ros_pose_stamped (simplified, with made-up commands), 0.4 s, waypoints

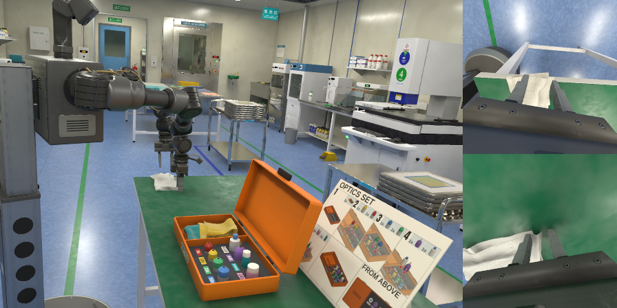R 533 -27 15, 0 0 -100, -32 -95 0, 33. L 584 206 52, 0 -11 -99, 89 -45 5, 45. Base. Camera -307 -1439 607, 60 76 -25, 79 -60 9
right_pose: {position: {x: 0.5333, y: -0.0270, z: 0.0150}, orientation: {x: -0.986, y: 0.164, z: -0.001, w: 0.001}}
right_gripper: {position: 0.0329}
left_pose: {position: {x: 0.5836, y: 0.2064, z: 0.0525}, orientation: {x: 0.851, y: 0.522, z: -0.028, w: 0.045}}
left_gripper: {position: 0.0446}
base: {forward: 0.0000, left: 0.0000, turn_left: 0.000}

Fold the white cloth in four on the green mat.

right_pose: {position: {x: 0.5334, y: -0.0271, z: 0.0147}, orientation: {x: -0.986, y: 0.164, z: -0.001, w: 0.000}}
right_gripper: {position: 0.0330}
left_pose: {position: {x: 0.5814, y: 0.2215, z: 0.0582}, orientation: {x: 0.898, y: 0.418, z: -0.070, w: 0.116}}
left_gripper: {position: 0.0476}
base: {forward: -0.0002, left: 0.0000, turn_left: 0.000}
